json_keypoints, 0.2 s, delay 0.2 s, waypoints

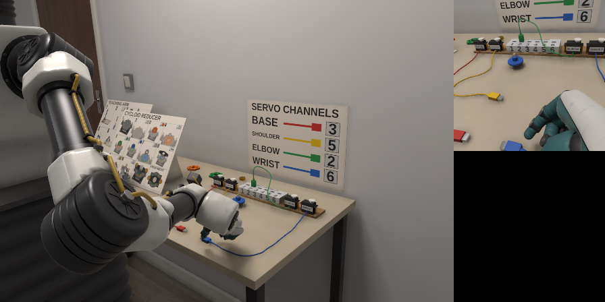R 315 -253 45, 4 67 -74, 100 -5 0, 13, tips 15 27 125, 15 66 125, 6 43 74, -10 41 66, -21 39 60. Base. Camera -272 -827 492, 73 63 -27, 65 -76 -4
{"arm": {"points": [311.1, -332.7, 134.4, 299.1, -251.8, 45.1, 331.9, -253.5, 45.1], "thumb": [15.0, 26.9, 124.6], "index": [15.0, 66.2, 125.4], "middle": [6.2, 43.4, 74.4], "ring": [-10.1, 40.6, 65.8], "little": [-21.5, 39.0, 59.9]}, "base": [0.0, 0.0, 0.000]}

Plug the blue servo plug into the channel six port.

{"arm": {"points": [322.3, -315.1, 101.7, 310.4, -234.2, 12.3, 343.7, -235.9, 12.6], "thumb": [15.2, 26.4, 124.5], "index": [15.5, 66.6, 125.9], "middle": [6.1, 43.2, 74.3], "ring": [-10.1, 40.8, 65.5], "little": [-21.0, 39.0, 59.1]}, "base": [-0.1, 0.1, 0.000]}
